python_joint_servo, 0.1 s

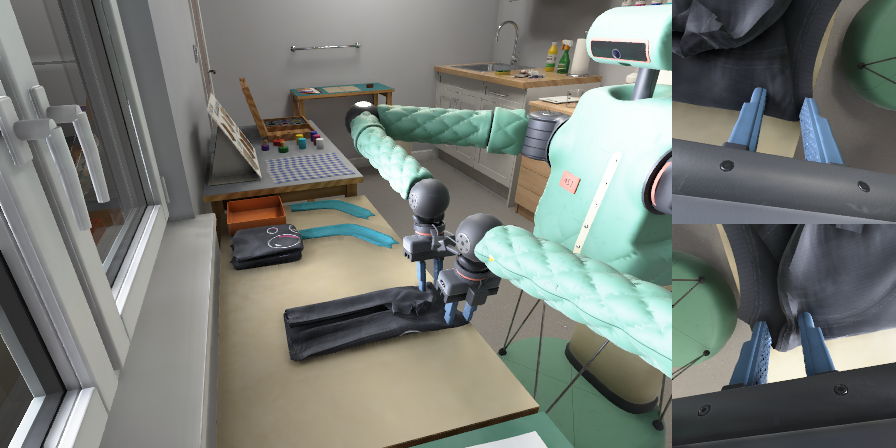R joints 95 34 -100 128 87 -72 5, 552 22 17, 1 18 -98, 100 -1 1, 27. L joints 91 55 -96 135 88 -76 -10, 544 143 17, 1 -18 -98, -100 0 -1, 32. Torso joints 442. Base. Camera 936 738 577, -20 -87 -45, -97 24 -4
right.servo_j([1.659, 0.586, -1.742, 2.230, 1.525, -1.253, 0.085])
right.gripper.move(0.027)
left.servo_j([1.593, 0.954, -1.680, 2.350, 1.529, -1.319, -0.181])
left.gripper.move(0.032)
torso.move(0.442)
base.move(0.000, 0.000, 0.000)

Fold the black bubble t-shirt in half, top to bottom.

right.servo_j([1.654, 0.586, -1.742, 2.220, 1.532, -1.251, 0.074])
right.gripper.move(0.021)
left.servo_j([1.589, 0.950, -1.681, 2.337, 1.536, -1.320, -0.190])
left.gripper.move(0.024)
